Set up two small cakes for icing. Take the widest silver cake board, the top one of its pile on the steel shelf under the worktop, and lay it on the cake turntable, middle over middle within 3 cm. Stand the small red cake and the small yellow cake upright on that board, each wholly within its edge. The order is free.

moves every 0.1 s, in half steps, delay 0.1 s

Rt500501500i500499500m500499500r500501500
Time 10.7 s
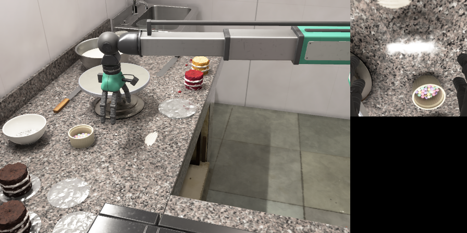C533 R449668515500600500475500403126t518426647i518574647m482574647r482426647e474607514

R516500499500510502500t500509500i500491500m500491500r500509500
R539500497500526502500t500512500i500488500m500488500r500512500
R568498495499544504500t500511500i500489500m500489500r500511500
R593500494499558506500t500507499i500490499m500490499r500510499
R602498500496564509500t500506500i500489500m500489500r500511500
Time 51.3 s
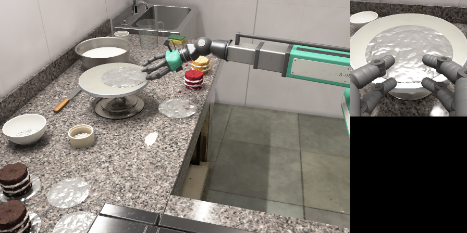C533 R474659573409541500500500600036t519474647i518526647m482526647r482474647e553633563

R496500501
R478500500
R457502500500500498500
R451502501
R457502500
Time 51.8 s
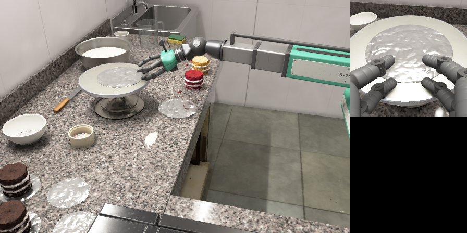C533 R468659573409542500500500600036t519474647i518526647m482526647r482475647e548633563

R474502499r500499500
hold
R498502502
hold
R500498500500498502500t500496500i500503500m500504501r500495501
R512484500500498510500t500488500i500512500m500515501r500485500
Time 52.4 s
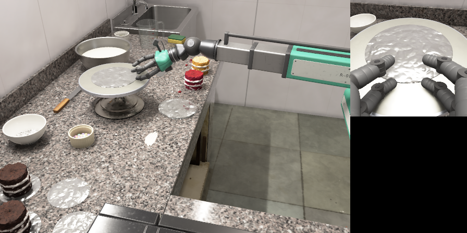C533 R463659573409542500500500600036t519474647i518527647m482526646r482474646e542633564

R530468502501500516500t500480500i500519500m500522500r500477500
R555468509501504516500t500476499i500525499m500525499r500475499
R577480515500506510500t500477499i500524499m500523499r500477499
R593492522499506504500
R604502529500508498500r500493500
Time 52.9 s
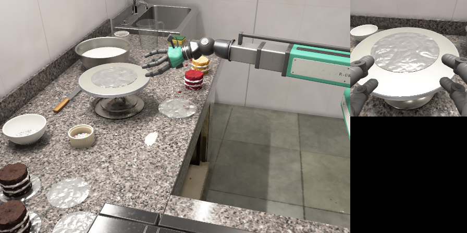C533 R477653576405532502502500600096t519443646i518556647m482556647r482443647e555633564

R605512535499510494500i500503500
R603520545498512489500
R593528557499512485500
R585536568498514481500
R572544577496516477500
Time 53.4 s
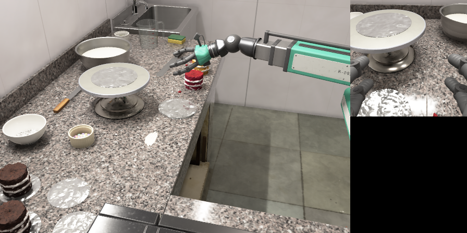C533 R505658589409540511512500599105t519440646i518561646m482561646r482439647e580633568

R563546582497518475500
R555546582495518473500
R552544577495516475500
R541536561496514481500
R529524538496510487500
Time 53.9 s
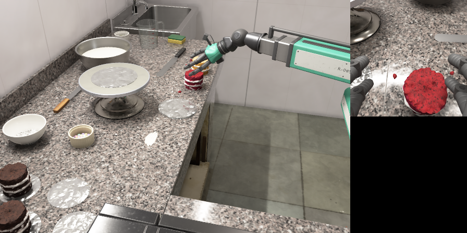C533 R522670611423560522527500596105t519440646i518561646m482561646r482439647e588633581

R515512517498504491500
hold
hold
hold
R497512507498502491500
R493526513495500483500
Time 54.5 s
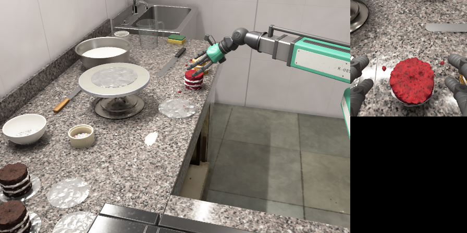C533 R525673615427564523530500595105t519440646i518561646m482561646r482439647e589633584

R492534511492500478500
R493536505492500476500
R494534501493500474500
R496534501491500474500
R496530501490500476500
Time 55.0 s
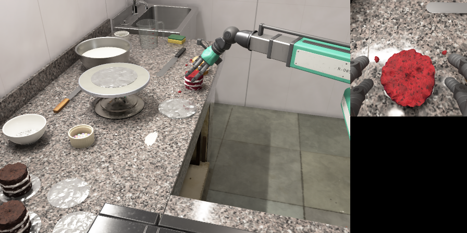C533 R524682617441578519530500595105t519440646i518561646m482561646r482439647e579633589

R498528502492500476500
R500526500493500474500
R500524500492500476500
R500518500492500480500
R500512498495500485500
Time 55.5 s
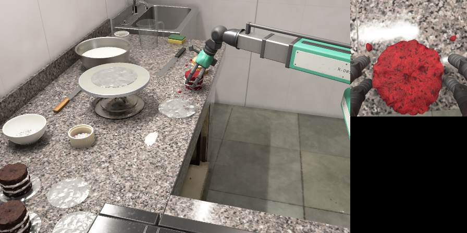C533 R524689617461591513530500595105t519440646i518561646m482561646r482439647e567633594

R502506500498500491500
R500502500
hold
hold
Rt500506500i500495500m500495500r500504500
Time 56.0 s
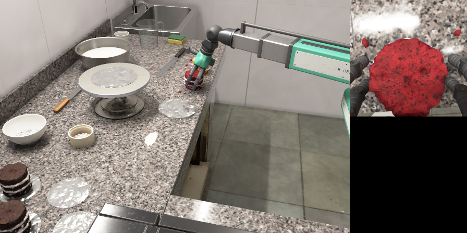C533 R524691617468594510530500595105t519440646i518561646m482561646r482439647e564633595

Rt500514500i500488500m500488500r500512500
Ri500488500m500488500r500512500
Ri500488500m500488500r500512500
Ri500488500m500488500r500512500
Rt500502500i500495500m500495500r500510500
Rt500505500i500495500m500495500r500505500
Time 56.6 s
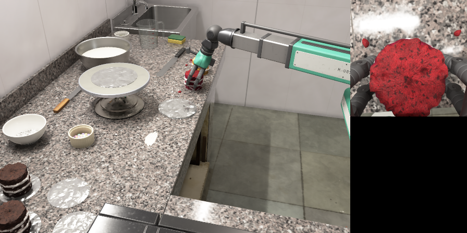C533 R524691617468594510530500595076t519453646i518545646m482546646r482455647e564633595

Rt500509500i500495500m500495500r500505500
hold
Rt500505500r500505500
Rt499500500m500495500
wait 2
Rt500505500i500495500r500505500
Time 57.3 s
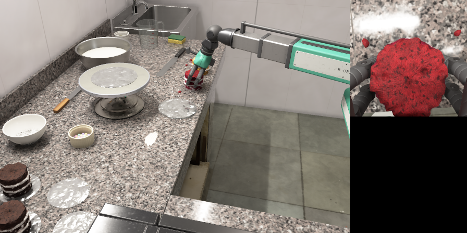C533 R524691617468594510530500595069t518457646i518542647m482543647r482458647e564633595

Rt500507500i500493500m500492500r500508500
Rr500508499
Ri500493499
Rt500506499i500492499m500492499r500508499
hold
Rm500492499
R500494500t500506500i500493499r500508499e498492500
R500480500e498480500
R500466500i500493499m500492499e498466500
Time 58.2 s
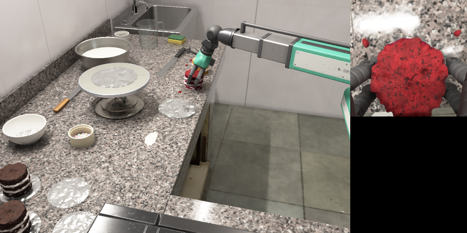C533 R524691617468594510530500595061t518461646i518538646m482540646r482461647e564633595

R500454500i500492499r500508499e502460500
R502444500i500493500r500507500e507456497
R502442500i500495500m500494500r500506500e507456497
R500444500t500503500m500495500r500505500e502456498
R498446500499500496500i500496500m500496500r500504499e498458500
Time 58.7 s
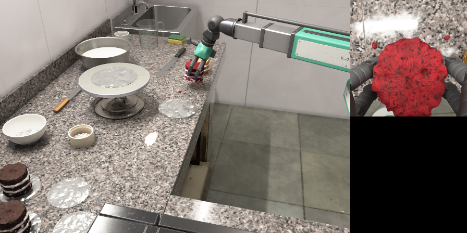C533 R524679617466594511530500595059t518462647i518537646m482539646r482462647e565622595

R500446500e500458500
R500446500t500503500i500497500m500496500e502458500
R500446500r500504500e502458500
R500446500e502458498
R500446500t500504499i500494499m500493499r500506499e502458498
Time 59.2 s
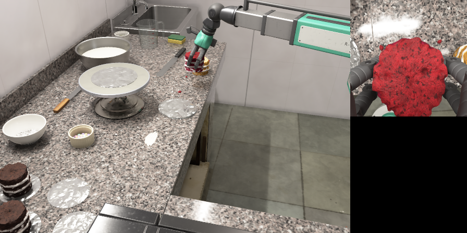C533 R524667617467594511530500595061t518462647i518538647m482541647r482462647e564609595

R500448500t500505499i500492499m500492499r500508499e500458500
R500456498t500506499m500491499e496458501
R502470498t500504499i500494499m500493499r500506499e496470501
Rt500503500i500496500m500495500r500505500
Rm500496500r500504500
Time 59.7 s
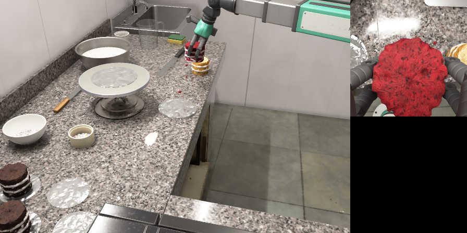C533 R524655616468594510530500595058t518463646i518537647m482539646r482463647e564597595

Rt500502500i500497500m500497500r500503500
R500500500i500497500
Rt500502500m500497500
R494498499502500502500r500503500
R474492489504498509500
R452486476505494517500t500504499i500495499m500494499r500505499
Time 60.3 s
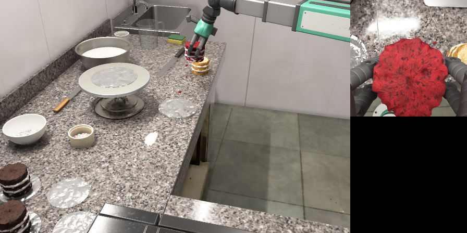C533 R523655616467594511530500595060t518462647i518538647m482541647r482461647e563598593

R433484467504492519500t500506499i500492499m500491499r500509499
R422484462505492517500i500491499
R414488461504492513500i500493499m500493499r500507499
R410492458502492509500t500503500i500495499m500495499r500505499
R406494457501492504500i500497499r500504499
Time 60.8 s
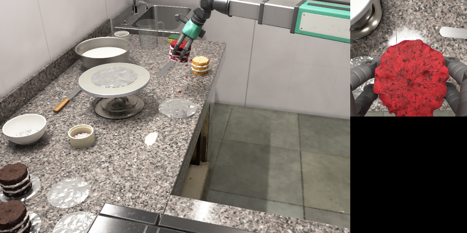C533 R505652607453588512524500597057t518463646i518536647m482539647r482463647e554598587

R405496455499490504500t500502500m500496500
R403498455500490502500i500497500m500497500r500503500
R401498454500490502500i500497500
R397498453500490502500
R397498453500490502500t500502500i500497500
